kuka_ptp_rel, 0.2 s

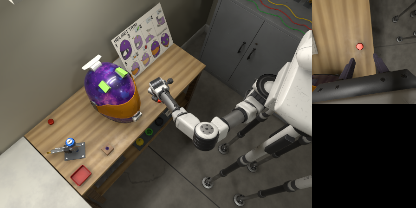R joints -71 101 107 108 -108 -63 -115, 691 112 859, 1 -23 -97, -100 8 -3, 53. Torso joints 651. Base. Camera 438 711 2083, 18 -41 -89, -86 -51 5

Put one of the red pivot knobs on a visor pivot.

PTP_REL {A1 5.72, A2 -0.69, A3 3.81, A4 -0.34, A5 6.54, A6 0.99, A7 -4.03}
